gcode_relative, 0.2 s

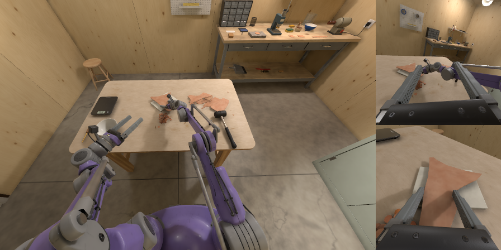R 819 171 37, 63 58 -52, 68 -74 -1, 70. L 411 241 344, 85 -52 -7, -47 -82 34, 80. Camera 30 -2 813, 59 -2 -81, -3 -100 0

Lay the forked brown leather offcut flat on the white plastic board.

T1 G91 G1 X2.6 Y2.1 Z-10.0 A0.0 B0.1 C-0.7 S60.2
